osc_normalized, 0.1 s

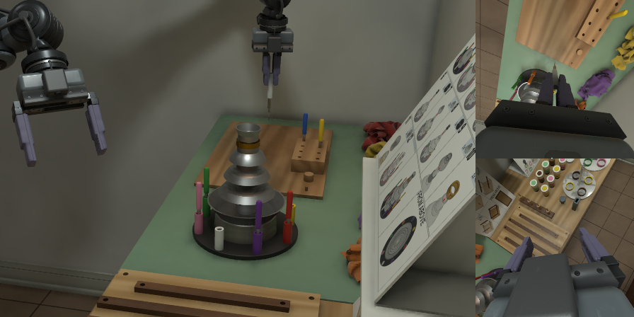R 371 -336 1197, 56 -32 -77, -50 -86 0, 94. L 338 375 1138, 0 1 -100, 82 57 0, 12. Camera 1033 -952 1561, -47 79 -39, 86 52 2

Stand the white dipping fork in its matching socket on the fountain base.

[0.000, 0.000, 0.000, 0.000, 0.000, 0.000, -1.00, -0.013, -0.174, 0.000, -0.004, -0.003, 0.037, 1.00]
